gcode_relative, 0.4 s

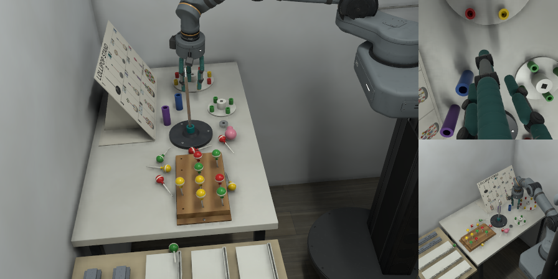R 676 -245 85, 7 -10 -99, -71 -70 2, 51. Base. Camera 512 1086 906, 6 -77 -63, -100 -4 -4

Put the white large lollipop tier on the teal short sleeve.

G91 G1 X-0.5 Y-26.9 Z0.3 A-4.4 B2.5 C15.3 S50.9
